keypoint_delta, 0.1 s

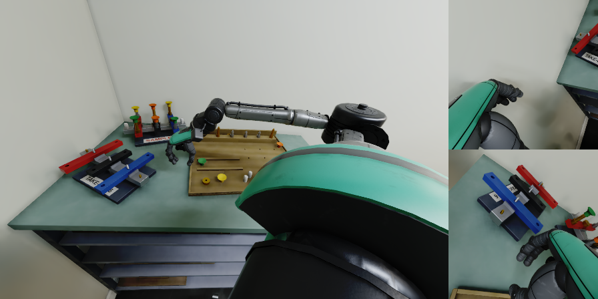R -109 351 397, 1 100 -1, -98 1 19, 35, tips 15 22 124, 23 72 125, 7 72 125, -10 41 66, -21 39 60. L -346 111 -4, 0 100 0, 82 0 -58, 96, tips 15 12 123, 21 -106 124, 4 -106 125, -13 -107 122, -28 -104 102. Base. Head -55 31. Camera 1303, 6 58 81, 99 -11 0

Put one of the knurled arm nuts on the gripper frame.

R551516489498501500497500496t500500500i500500500r500500500l500500500 L500500500500500500500500500 B500500500
